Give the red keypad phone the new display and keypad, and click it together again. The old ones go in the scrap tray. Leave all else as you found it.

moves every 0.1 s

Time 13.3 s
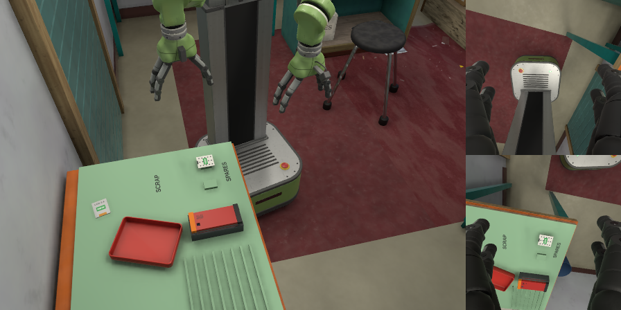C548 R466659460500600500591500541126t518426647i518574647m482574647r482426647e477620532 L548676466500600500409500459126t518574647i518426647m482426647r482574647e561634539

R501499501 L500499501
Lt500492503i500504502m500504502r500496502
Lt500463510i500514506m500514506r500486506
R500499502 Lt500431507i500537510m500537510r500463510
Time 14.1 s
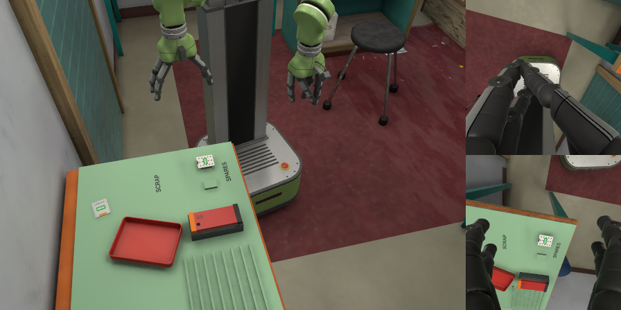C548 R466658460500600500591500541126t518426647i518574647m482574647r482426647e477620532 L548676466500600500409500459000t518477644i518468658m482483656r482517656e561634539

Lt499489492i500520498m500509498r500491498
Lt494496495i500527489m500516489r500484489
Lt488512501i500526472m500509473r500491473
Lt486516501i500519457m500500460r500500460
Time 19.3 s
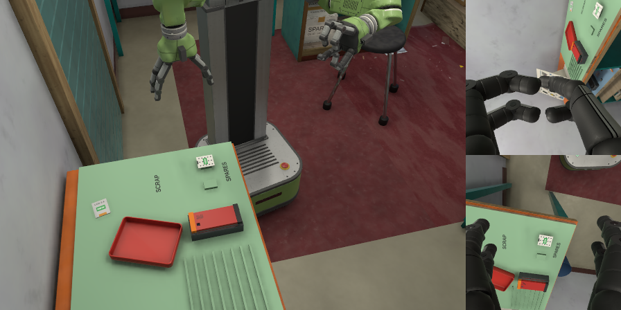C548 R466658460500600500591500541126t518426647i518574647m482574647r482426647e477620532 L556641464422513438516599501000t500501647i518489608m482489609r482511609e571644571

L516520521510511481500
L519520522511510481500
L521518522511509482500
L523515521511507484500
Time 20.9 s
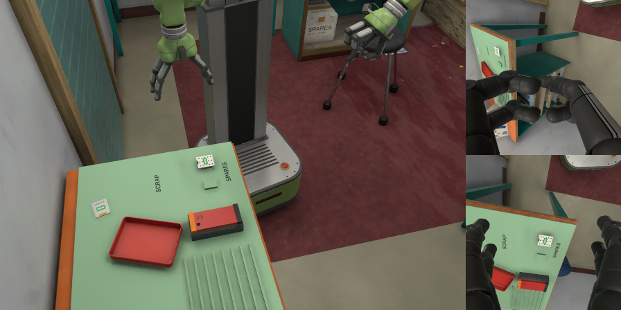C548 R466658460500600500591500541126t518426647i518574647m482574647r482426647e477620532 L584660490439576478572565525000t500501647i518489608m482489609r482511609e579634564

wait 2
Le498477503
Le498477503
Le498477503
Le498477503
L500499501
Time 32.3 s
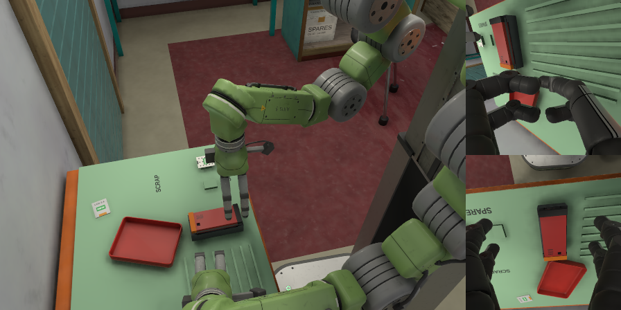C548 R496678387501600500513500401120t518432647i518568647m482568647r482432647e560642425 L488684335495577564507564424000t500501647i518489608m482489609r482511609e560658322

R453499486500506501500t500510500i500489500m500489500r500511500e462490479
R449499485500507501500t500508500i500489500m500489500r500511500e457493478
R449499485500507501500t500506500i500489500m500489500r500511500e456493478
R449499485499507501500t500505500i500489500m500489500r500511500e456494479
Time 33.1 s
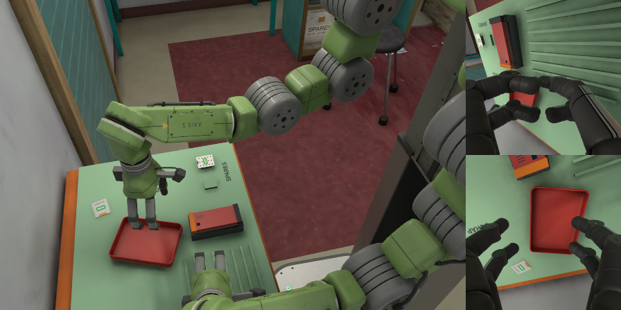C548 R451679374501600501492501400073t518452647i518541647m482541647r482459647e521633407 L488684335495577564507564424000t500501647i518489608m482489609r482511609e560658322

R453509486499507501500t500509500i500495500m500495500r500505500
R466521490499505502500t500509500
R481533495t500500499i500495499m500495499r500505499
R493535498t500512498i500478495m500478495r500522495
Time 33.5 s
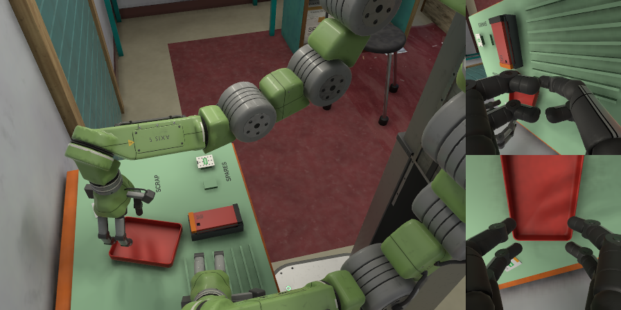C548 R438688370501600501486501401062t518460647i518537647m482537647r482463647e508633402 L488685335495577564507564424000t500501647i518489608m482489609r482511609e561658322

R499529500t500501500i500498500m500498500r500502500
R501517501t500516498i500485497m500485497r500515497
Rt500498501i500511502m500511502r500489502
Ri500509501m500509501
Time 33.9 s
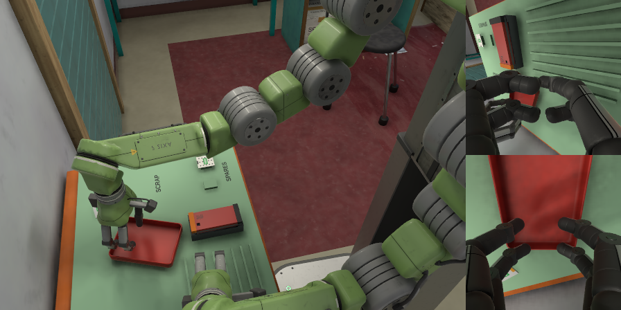C548 R437696370500600500486500401039t518470646i518526645m482525645r482475645e508636402 L488684335495577564507564424000t500501647i518489608m482489609r482511609e561658322

Rt500497501i500507502m500507502r500493502
Rt500499500i500503500m500503500r500497500
hold
Ri500501500m500501500
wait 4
R502499501
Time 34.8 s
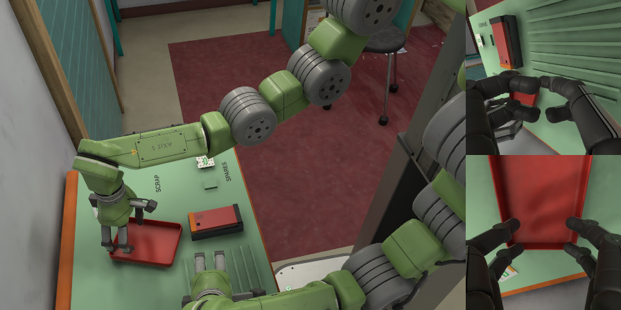C548 R437696370500600500486500401054t518465647i518535647m482535647r482465646e508636402 L488684335495577564507564424000t500501647i518489608m482489609r482511609e561658322

hold
R502499501
hold
hold
R500506501500501500500
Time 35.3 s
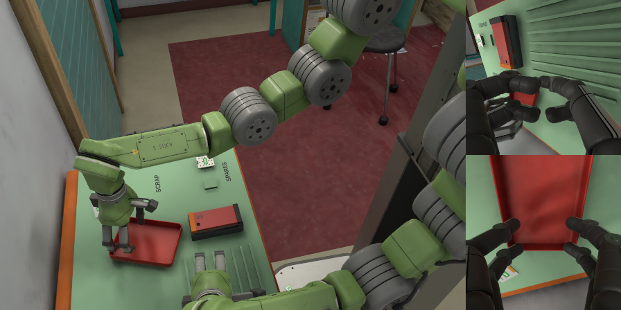C548 R438696370500600500486500401054t518465647i518535647m482535647r482465646e508636402 L488684335495577564507564424000t500501647i518489608m482489609r482511609e561658322

R498513502500502500500
R497514503500502500500
R495509503500501500500
R493504503
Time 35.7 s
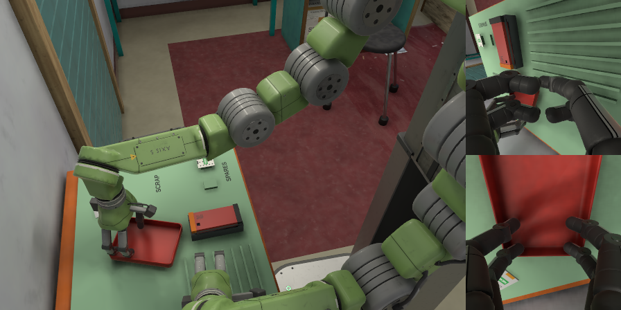C548 R436701371500600500484500401054t518465647i518535647m482535647r482465646e507637402 L488684335495577564507564424000t500501647i518489608m482489609r482511609e561658322

R492501502
R491499502
R491499503
R490499503
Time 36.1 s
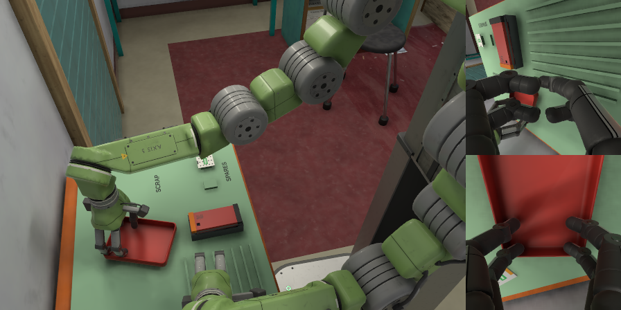C548 R432702372500600500484500401054t518465647i518535647m482535647r482465646e503634401 L488684335495577564507564424000t500501647i518489608m482489609r482511609e561658322

R492499502
R496497501
R501497501
hold
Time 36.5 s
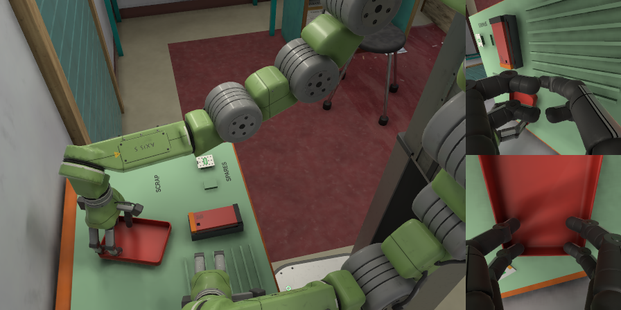C548 R429701372500600500484500401054t518465647i518535647m482535647r482465646e501632401 L488684335495577564507564424000t500501647i518489608m482489609r482511609e561658322

hold
R502499500
hold
hold
hold
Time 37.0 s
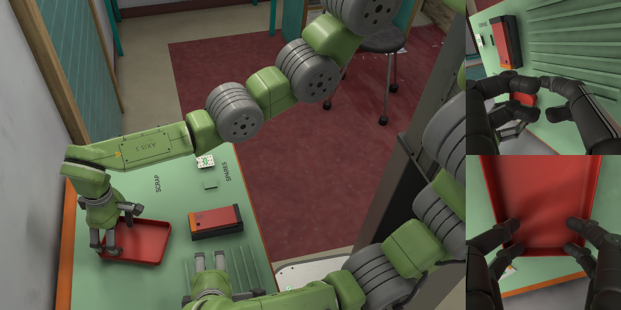C548 R429701372500600500484500401054t518465647i518535647m482535647r482465646e501633401 L488684335495577564507564424000t500501647i518489608m482489609r482511609e561658322

R501495501
R501492501
R501491501
R501490500t500497500i500503500m500503500r500497500
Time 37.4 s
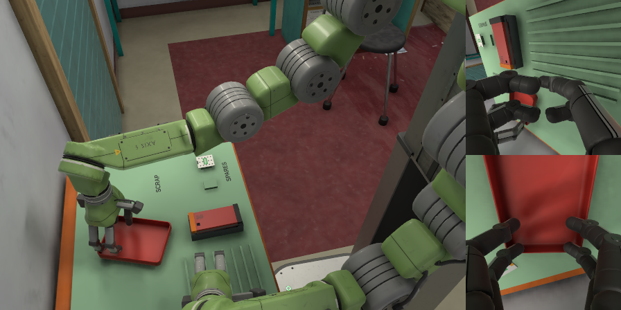C548 R429699372500600500484500401054t518465647i518535647m482535647r482465646e501632401 L488684335495577564507564424000t500501647i518489608m482489609r482511609e561658322

R501484500t500496500i500504500m500504500r500496500
R503478501
R516477503500498502500
R531480505500495505500
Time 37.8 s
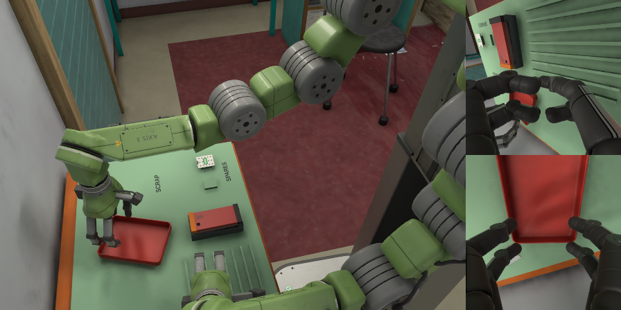C548 R432690372499600500485500401061t518461647i518539647m482539647r482462646e504632402 L488685335495577564507564424000t500501647i518489608m482489609r482511609e561658322

R543488508500494507500
R550496509500493507500
R553500509500492507500
R552500509500492507500 L501500502
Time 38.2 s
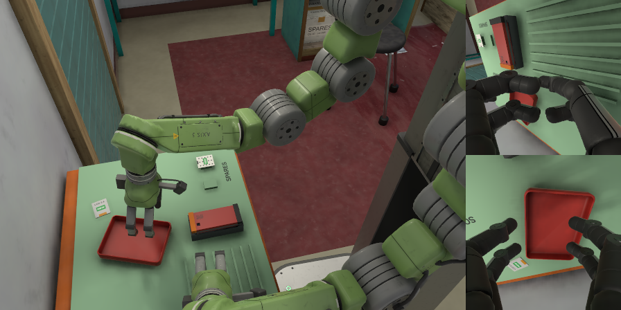C548 R452687376487599499496498400062t518461647i518539647m482539647r482461646e527644409 L488684335495576564507564424000t500501647i518489608m482489609r482511609e561658322

R552501509500492507500 L501501510500500497500
R552501509501492507500 L501503521500501494500
R552501509501492508500 L502505532501502492500e495494506
R551501509500492508500 L502506540501502490500
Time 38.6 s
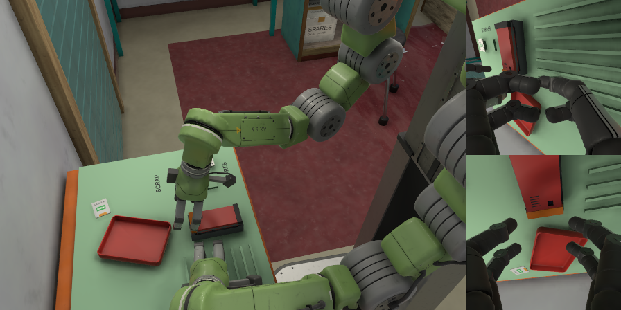C548 R471687379476597497506499400062t518461647i518539647m482539647r482461646e552651420 L489686341500576564510564424000t500501647i518489608m482489609r482511609e559657323

R552501510500492507500 L502506542501502489500
R549501509500492507500 L502506541501502490500
R539503507500493506500 L502505533501502492500
R528504505500495504500 L502504524501501494500
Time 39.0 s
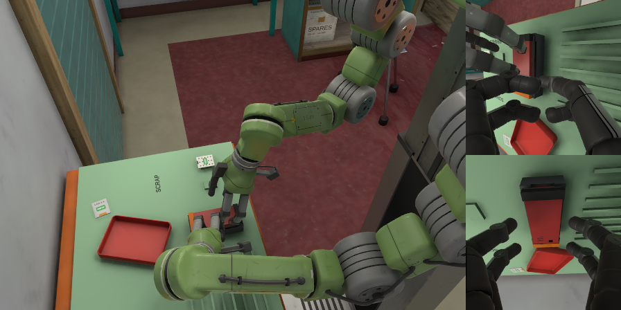C548 R492687382465594493518500402062t518461647i518539647m482539647r482461646e571652435 L490688359515575565517563424000t500501647i518489608m482489609r482511609e555656326

R515503502 L501501512501500497500
R505501500 L501500503
hold
hold
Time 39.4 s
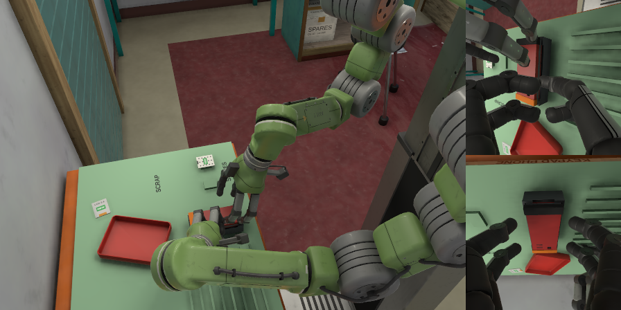C548 R497688383463593492521500402062t518461647i518539647m482539647r482461646e574652439 L490689364518573566520563425000t500501647i518489608m482489609r482511609e555656327

hold
hold
hold
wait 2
L498501514
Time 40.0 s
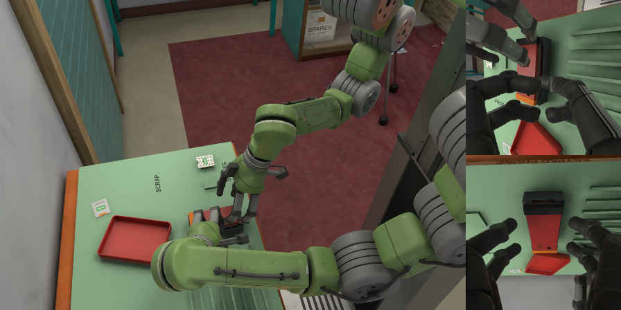C548 R497688383464593492521500402062t518461647i518539647m482539647r482461646e574652439 L490689363518573566520563425000t500501647i518489608m482489609r482511609e555656327

R501500500 L495502527
R501504501 L494504533
R502509500 L494507531500500500500
R502511500 L496511522
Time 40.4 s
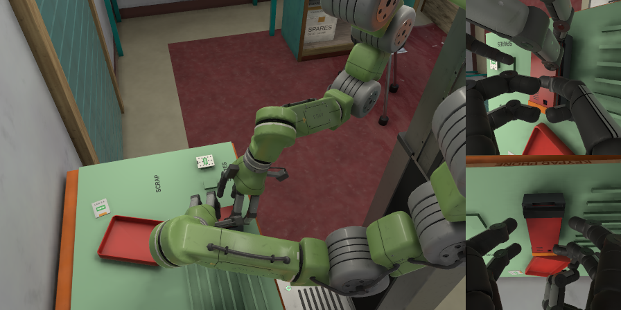C548 R497690383464593492521500402062t518461647i518539647m482539647r482461646e574652439 L487692376519573565520562424000t500501647i518489608m482489609r482511609e552657330

R501510500 L498514512
R501505499 L500514504
L502513500t500501500
R501500500 L502511500
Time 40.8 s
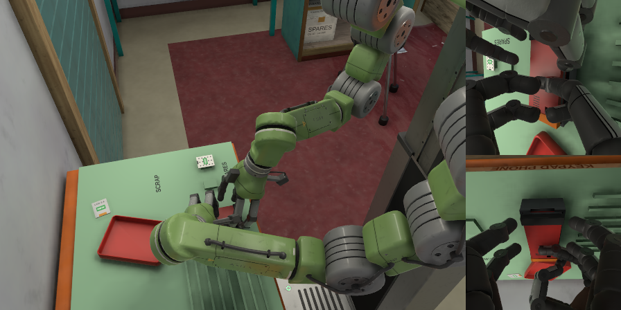C548 R498693383463593492521500402062t518461647i518539647m482539647r482461646e574653439 L487697379518573566519563425000t501492643i518489608m482489609r482511609e551658331

Lt499507503
Lt499508504
Lt499511505
Lt499512506
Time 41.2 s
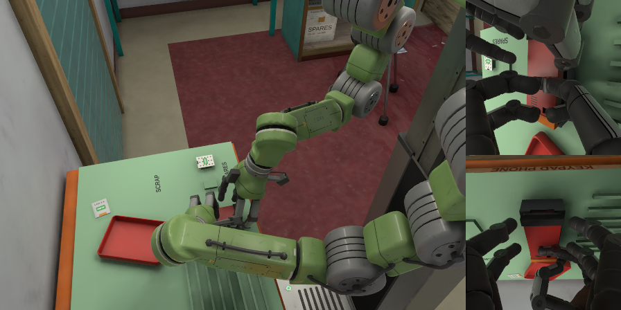C548 R498693383463593492521500402062t518461647i518539647m482539647r482461646e575653439 L487697379518573566519563425000t501490642i518489608m482489609r482511609e551658331

Lt498514506
R499500501
R498500501 Lt498516506
Lt498517507
L502507501t498518507
Lt499518507
Lt498520507
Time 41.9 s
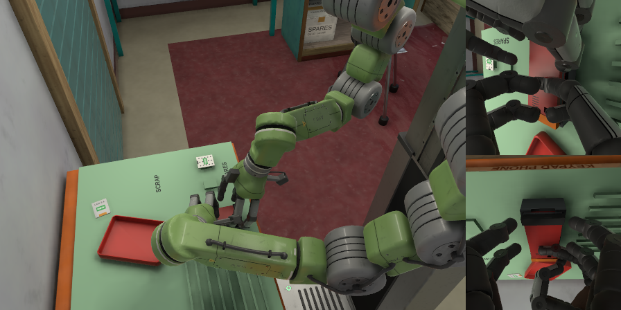C548 R497693383463593492521500402062t518461647i518539647m482539647r482461646e575653439 L486696379518573566519563425000t500492643i518489608m482489609r482511609e551658331

R499502500 Lt498521508
R499505500499500500500 Lt498522508
R499506500 Lt499522507
R499504500 Lt498524508
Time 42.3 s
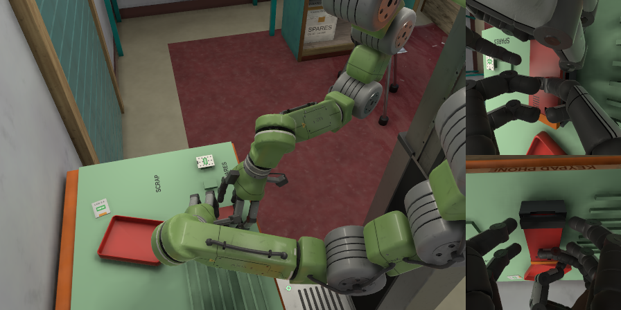C548 R497695383463593492521500402062t518461647i518539647m482539647r482461646e575653439 L486696379518573566519563425000t500492643i518489608m482489609r482511609e551658331

Lt498525508
Lt498526508
R499501500t500503500i500497500m500497500r500503500 Lt498528508
R499501500t500505500i500495500m500495500r500505500 Lt499528508
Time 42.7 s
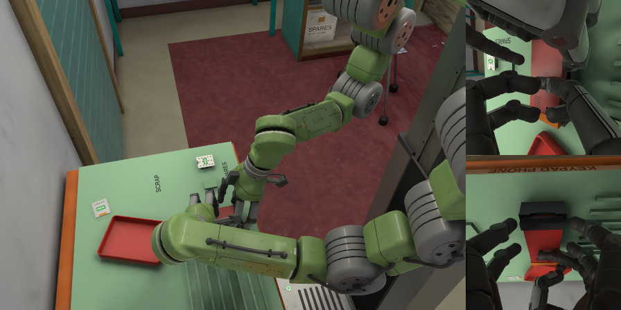C548 R497695383463593492521500402061t518461647i518538647m482538647r482462646e575653440 L486696380517573566519563425000t500494644i518489608m482489609r482511609e551658331

Rt500505500
Rt500505500i500495500m500495500r500505500
Rt500505500i500495500m500495500r500505500 Lt498526508
Rt500501500i500499500m500495500r500505500 Lt498528508
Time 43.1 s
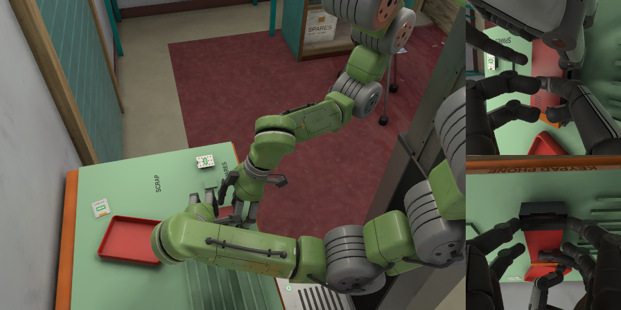C548 R497695383463593492521499402051t518466647i518534647m482533647r482468646e575653440 L486696380517573566519563425000t501495644i518489608m482489609r482511609e551658331

Rm500495500r500505500
Rm500495500r500505500 Lt498529508
Rm500495500r500505500
Rm500495500r500505500 Lt498528508
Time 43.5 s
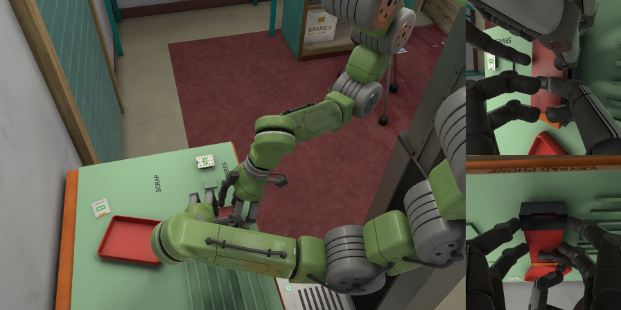C548 R497695383463593492521499402052t518466647i518534647m482527647r482473646e575653440 L486696380517573566519563425000t501496644i518489608m482489609r482511609e551658331

Rm500495500r500505500 Lt498530509
Rm500499500r500501500
Rt500517496i500477494m500478492r500522492 Lt498531509
Rt500532489i500457482m500459479r500541479
Rt500541481i500445469m500447465r500553465 Lt498530508
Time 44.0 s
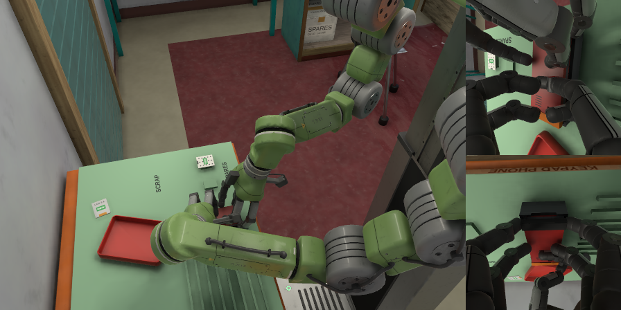C548 R497695383463593492521499402048t518469646i518533646m482507641r482487643e575653440 L486696380517573566519564425000t501496644i518489608m482489609r482511609e551658331

Rm500468477r500539473
Rt500542480i500443468m500471481r500533477 Lt497532509
Lt497532509
Rt500541480m500471480 Lt497533509
Lt497532509
R500499499 Lt497533509
R500498499 Lt497534508
R500497499 Lt498535508
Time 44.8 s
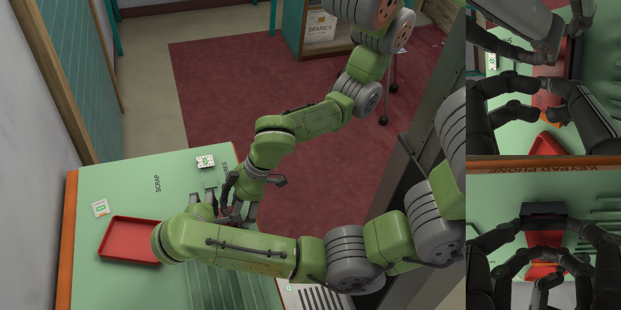C548 R497695383463593492521500402046t518470646i518532646m482503639r482494641e575653440 L486695380517572567519564425000t500496645i518489608m482489609r482511609e551658331

R500496499 Lt498534508
hold
R500496500 Lt497533508
Lt498532508
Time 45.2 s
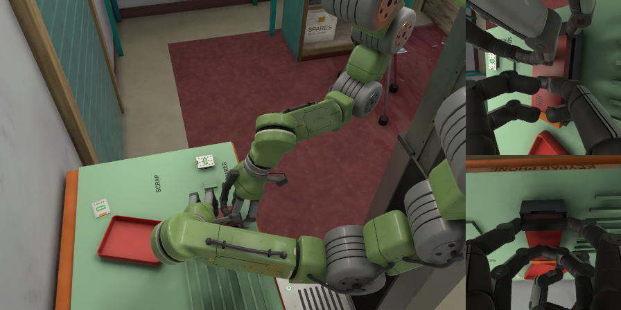C548 R497694383463593491521499402046t518470646i518532646m482503639r482494641e575653440 L486695380517573567519564425000t500496645i518489608m482489609r482511609e551658331

R499498499 Lt498532508
R499498499
R499498500 Lt498531508
R499498500
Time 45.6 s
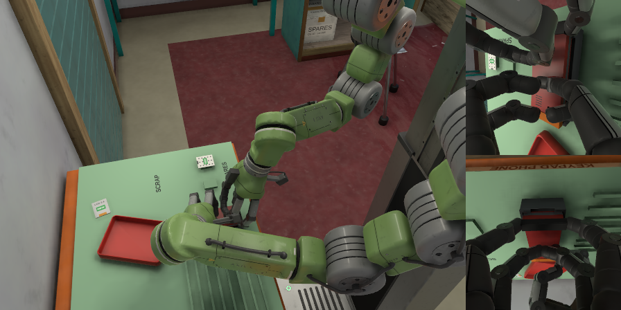C548 R497693383463593492521499402046t518470646i518532646m482503639r482494641e575653439 L486696380517573567519564425000t501496645i518489608m482489609r482511609e551658331

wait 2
R500500500
Lt497532508
Lt497533508
hold
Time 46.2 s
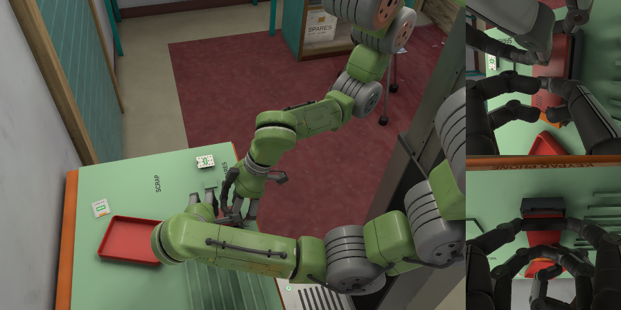C548 R497693383463593492521500402046t518470646i518533646m482503639r482494641e575653439 L486695380517573567519564425000t500496645i518489608m482489609r482511609e551658331

Lt497533508
Lt498529508
R498501499 Lt498528507
Lt498529507
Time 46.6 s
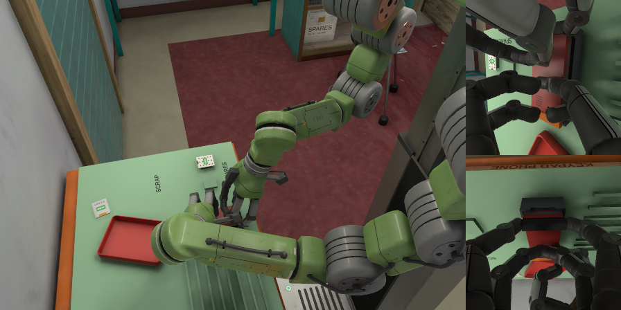C548 R497693383463593492521500402046t518470646i518533646m482503639r482494641e575653439 L486696380517573566519564425000t500496645i518489608m482489609r482511609e551658331

hold
Lt498529508
Lt498525507
Rt500536485i500449475m500476485r500528482 Lt499524507
R499499499t500530489i500457482m500483491r500521488 Lt498527507
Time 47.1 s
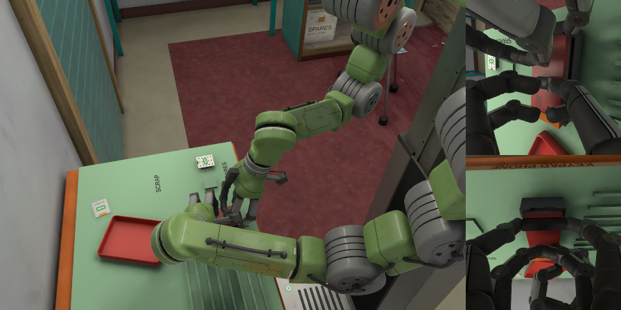C548 R497693383463593492521500402047t518470646i518533646m482503639r482494641e575653439 L486696380517573566519564425000t500496645i518489608m482489609r482511609e551658331

Rt500524492i500463487m500489495r500515492 Lt499523507
R500499500t500521494i500467490m500492497r500511495 Lt498525507
Rt500519495i500470491m500495498r500509496
Rt500518496i500472492m500496499r500507497 Lt498524507
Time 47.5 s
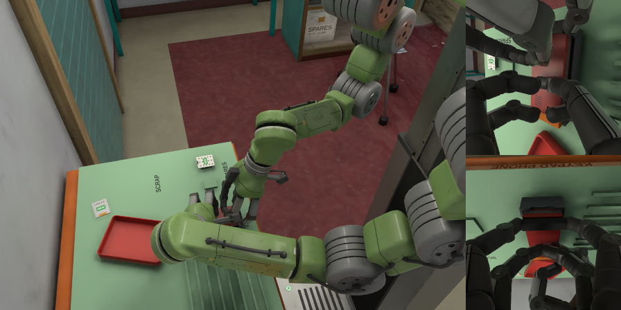C548 R497692383463593492521499402047t518469646i518533647m482504640r482493642e574653439 L486696380517573566519563425000t500495645i518489608m482489609r482511609e551658331

Rt500517496i500474493m500497499r500506497
Rt500516496i500476494m500499500r500504498 L503506499t499519506
Ri500477494 L503497499t499518505
R496497503t500515496r500503498 L504490493
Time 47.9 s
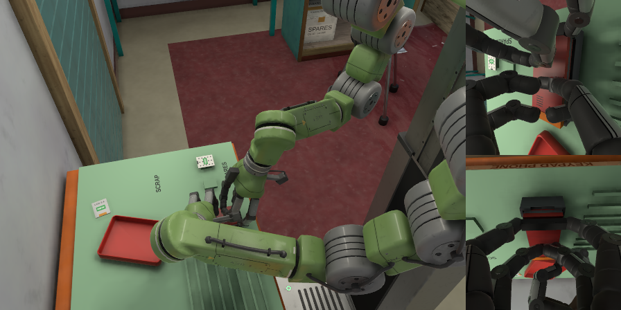C548 R497692383463593492521499402048t518469647i518533647m482506641r482493642e574653439 L486695380518573566519563425000t500500646i518489608m482489609r482511609e551658331

R492491509500500499500i500478494m500499499 L506487484t500518505
R486490517501500498500r500502499 L507488472t500509502
R477494527501500498500t500515497m500499500 L509491460t501497499
R471499534501501497500i500478495 L509494461499500505500t501490498
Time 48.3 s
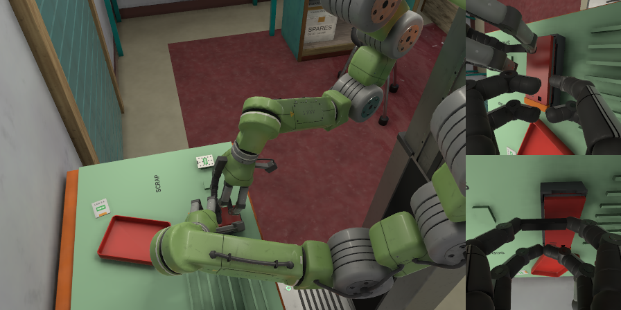C548 R490689390466594492522499402048t518469647i518533647m482506641r482493642e574652435 L489690368518573566520563425009t500514650i518489608m482489609r482511609e554656328

R469500536501501497500 L506497473497499515500t500490498
R469500537501500497500 L503499484495498523500t500491498
R469500537501500497500 L503499489494497526500t500493498
R469500537502500497500 L503500491493497527500
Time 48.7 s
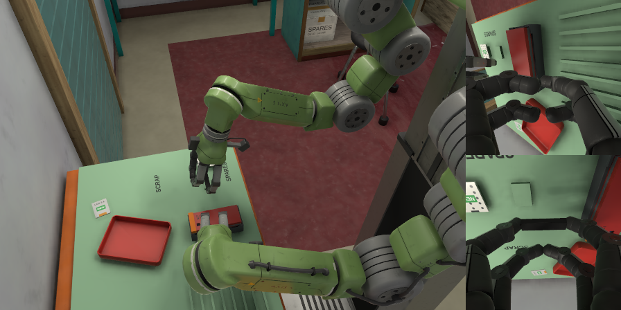C548 R478690404471595492521499402048t518469647i518533647m482506642r482493642e567652427 L490689360497578562506562422000t500503647i518489608m482489609r482511609e568661327

R469499537502500497500 L503500491494497528500
R470503535501500497500 L502500491495497526500
R473512531501500498500 L501500492495497522500
R481519523502501499500 L500500495496498515500
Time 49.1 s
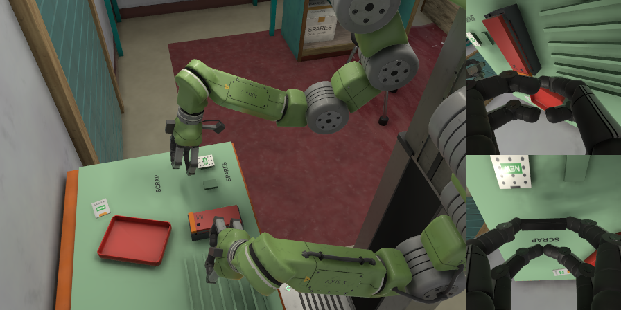C548 R463692422476597493522499402048t518469647i518533647m482506642r482493642e553652426 L489689355461575553485552416000t500500646i518489608m482489609r482511609e587663329

R491523512 L501500498
R497519503
R500508500500500500500
L501500500
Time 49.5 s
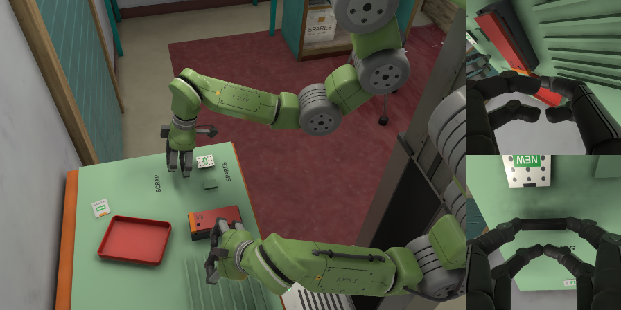C548 R460699425477597494521499402048t518469647i518533647m482506642r482493642e550653426 L489689355456573552483550415000t500500646i518489608m482489609r482511609e590663330

hold
hold
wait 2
R503500500
R503499500
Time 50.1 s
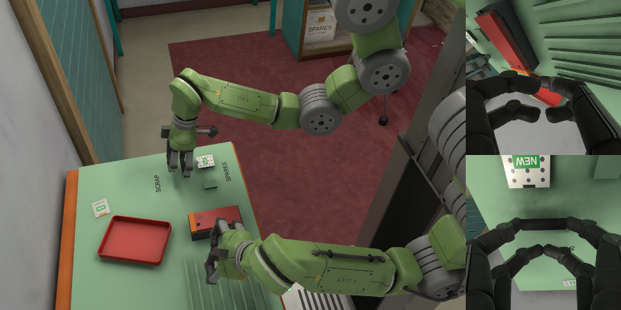C548 R461699425477597494521499402048t518469647i518533647m482506642r482493642e551653426 L489689355456573552483550415000t500500646i518489608m482489609r482511609e590663330

hold
hold
hold
R500504501t500512497i500482496m500502500r500499500
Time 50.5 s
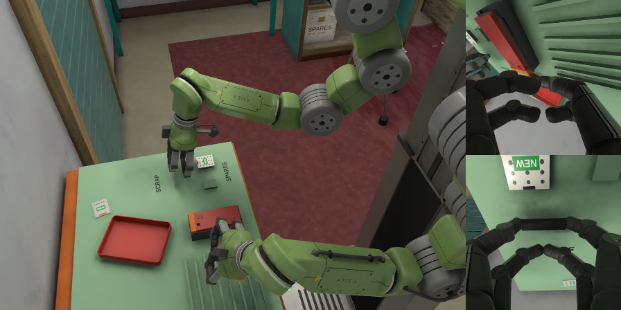C548 R461699425477597495521499402048t518469647i518533647m482506642r482493642e551653426 L489689355456573552483550415000t500500646i518489608m482489609r482511609e590663330

R500508501501500501500t500510498i500485497m500504502r500496502
R501508501t500509498i500486497m500505502r500495502
R501505500t500508498i500488498m500505502r500495502
R501503500i500489498m500504501r500496501
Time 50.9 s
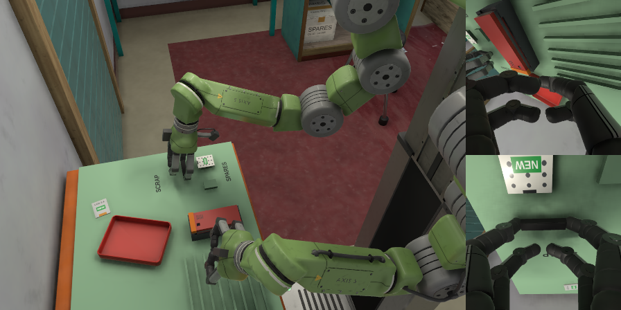C548 R461702426476597495521500402049t518468647i518533647m482511644r482488644e552654426 L489689355456573552483550415000t500500646i518489608m482489609r482511609e590663330

Rt500506499i500492499
Rt500502500i500497500m500499500r500501500
Rt500499500i500501500
Rt500499500m500499499r500501499
Rt500499500i500502501m500501500r500499500
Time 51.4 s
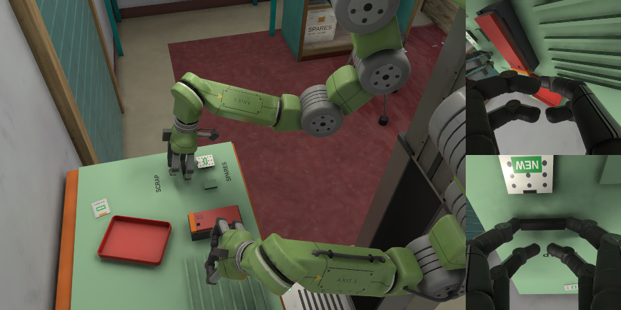C548 R461702426476597495521500402051t518466647i518533646m482512644r482488644e552654426 L489689355456573552483550415000t500500646i518489608m482489609r482511609e590663330

Rt500498500i500503501m500503500r500497500
Rt500495500i500507501m500509501r500491501
Rt500489499i500515500m500521502r500479502
Ri500518500m500524502r500477502
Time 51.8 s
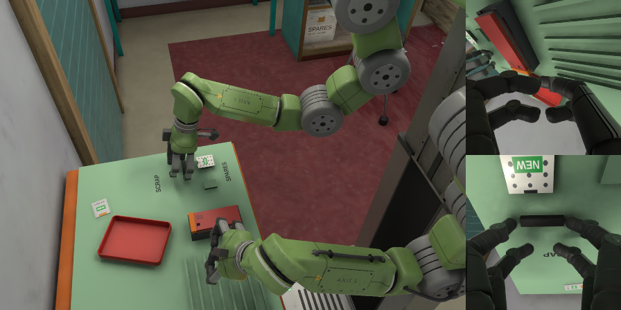C548 R461702426476597495521500402058t518460647i518535646m482520645r482479645e552654426 L489689355456573552483550415000t500500646i518489608m482489609r482511609e590663330

Rt500496500i500519500r500482502
Rt500502500i500516499m500510501
Rt500505500i500513499r500496500
Ri500510499m500502500r500498500
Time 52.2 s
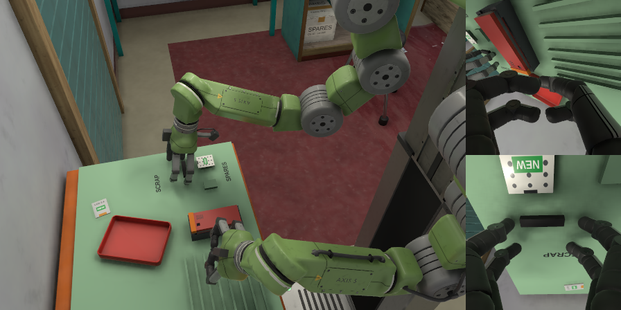C548 R461702426476597495521500402077t518458647i518551646m482539647r482461647e552654426 L489689355456573552483550415000t500500646i518489608m482489609r482511609e590663330

Ri500506500
Ri500495501m500501500
Rt500501500i500493501
Rt500504500i500492501m500495500r500505499
hold
